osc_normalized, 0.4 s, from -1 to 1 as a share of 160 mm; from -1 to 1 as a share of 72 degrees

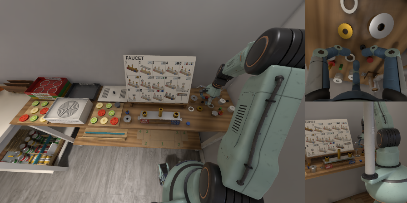R 437 -235 57, -5 4 -100, 91 -40 -6, 30, tips 0 -24 133, 20 12 132, -20 12 133. Base. Camera 43 202 689, 56 -7 -82, -12 -99 0

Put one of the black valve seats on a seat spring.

[0.000, 0.000, 0.000, 0.000, 0.000, 0.000, -0.42, 0.000, -0.240, 0.088, 0.212, 0.122, 0.089, -0.213, 0.125, 0.089, 0.000, 0.000, 0.000]
